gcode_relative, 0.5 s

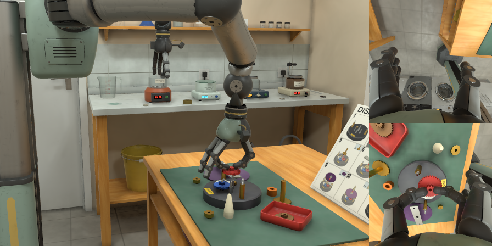R 469 -259 961, -6 -1 -100, -100 1 6, 9, tips 0 -15 129, 23 77 145, 0 12 131, -23 78 145. L 441 429 1165, 0 0 -100, 0 -100 0, 126, tips 0 76 145, 23 -74 147, 0 -74 147, -23 -74 147. Base. Camera 59 -1200 1320, 27 94 -22, 96 -28 1

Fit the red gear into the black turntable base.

T1 G91 G1 X6.8 Y14.9 Z-21.6 A0.0 B0.0 C0.0 S0.0
T2 G91 G1 X-0.3 Y0.1 Z0.1
